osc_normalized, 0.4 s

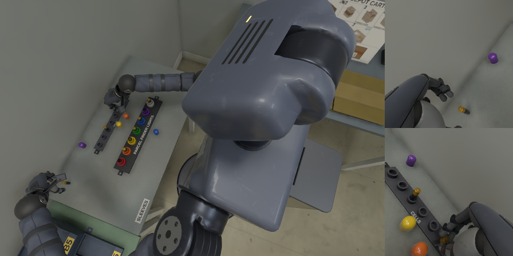R 601 -65 913, 0 -1 -100, 91 42 0, 7, tips 15 33 125, 25 54 126, 6 56 126, -10 41 66, -21 39 59. L 604 341 967, 0 0 -100, -97 26 0, 52, tips 15 -14 124, 24 -81 126, 6 -81 126, -10 -40 66, -21 -39 59. Base. Camera 96 153 1777, 14 -31 -94, -90 -44 0

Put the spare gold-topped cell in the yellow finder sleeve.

[0.001, 0.001, 0.006, 0.000, 0.000, 0.000, 1.00, 0.011, 0.089, -0.035, -0.009, -0.016, -0.019, -0.006, -0.019, -0.020, 0.001, -0.002, -0.019, 0.000, 0.000, -0.015, 0.027, 0.005, -0.054, 0.000, 0.000, 0.000, 0.50, 0.000, -0.055, 0.000, 0.000, 0.057, 0.001, 0.000, 0.060, 0.001, 0.000, 0.000, 0.000, 0.000, 0.000, 0.000, 0.000, 0.000, 0.000]
